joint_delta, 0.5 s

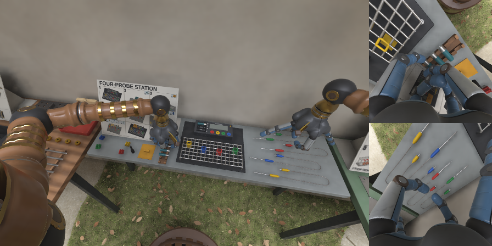R joints 70 86 -98 110 84 -84 40, 613 -408 134, 0 0 -100, 100 1 0, 15, tips 0 -18 163, 146 0 158, 0 18 163, -146 0 158. L joints 53 72 -104 118 67 -86 69, 558 186 27, 0 0 -100, -100 -1 0, 0, tips 0 -12 160, 32 0 180, 0 24 113, -32 0 180. Torso joints 385. Base. Camera 113 12 765, 63 11 -77, 17 -99 0

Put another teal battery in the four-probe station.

R500499499499499501499501t500500500i501500500m500501500r499500500 L452525557487547470517500t500497498i485501493m500502500r517500493 T501 B500500500
